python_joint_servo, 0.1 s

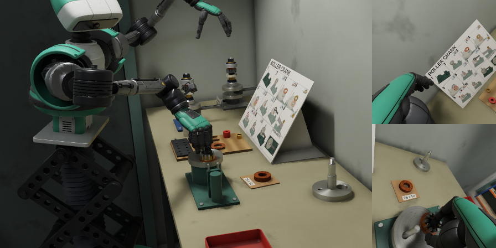R joints 112 60 -115 132 50 -88 110, 452 -219 115, 2 -2 -100, 83 -56 3, 5, tips 15 32 125, 15 62 126, 6 43 73, -10 40 65, -21 39 59. L joints 106 71 -59 111 82 -95 38, 480 294 384, 0 -1 -100, -100 1 0, 96, tips 15 12 123, 21 -106 124, 4 -106 125, -13 -107 122, -28 -104 102. Torso joints 224. Base. Camera 581 -1564 660, -12 94 -32, 99 10 -8
right.servo_j([1.956, 1.044, -2.002, 2.298, 0.866, -1.539, 1.925])
right.gripper.move(0.005)
right.move_thumb(0.015, 0.032, 0.125)
right.move_index(0.015, 0.062, 0.126)
right.move_middle(0.006, 0.043, 0.073)
right.move_ring(-0.010, 0.040, 0.065)
right.move_little(-0.021, 0.039, 0.059)
left.servo_j([1.843, 1.236, -1.036, 1.945, 1.438, -1.654, 0.655])
left.gripper.move(0.096)
left.move_thumb(0.015, 0.012, 0.123)
left.move_index(0.021, -0.106, 0.124)
left.move_middle(0.004, -0.106, 0.125)
left.move_ring(-0.013, -0.107, 0.122)
left.move_little(-0.028, -0.104, 0.102)
torso.move(0.224)
base.move(0.000, 0.000, 0.000)

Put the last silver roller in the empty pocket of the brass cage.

right.servo_j([1.964, 1.046, -1.994, 2.302, 0.877, -1.545, 1.919])
right.move_index(0.015, 0.061, 0.126)
right.move_ring(-0.010, 0.041, 0.066)
